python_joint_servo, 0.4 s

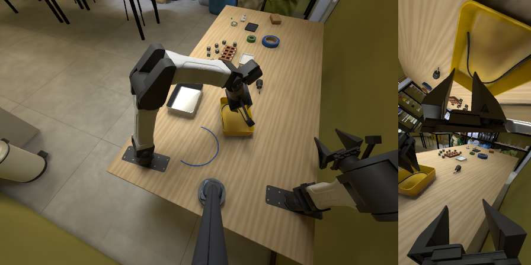R joints -60 -16 151 40 20 77, 291 -353 134, 83 44 -34, 54 -79 30, 75. L joints 46 21 95 35 99 69, 372 -47 74, 45 -24 -86, -32 86 -40, 40. Camera -96 19 628, 47 14 -87, 28 -96 0
right.servo_j([-1.052, -0.277, 2.640, 0.689, 0.352, 1.344])
right.gripper.move(0.075)
left.servo_j([0.810, 0.358, 1.667, 0.608, 1.734, 1.203])
left.gripper.move(0.040)

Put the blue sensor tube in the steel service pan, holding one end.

left.servo_j([0.826, 0.235, 1.696, 0.638, 1.773, 1.198])
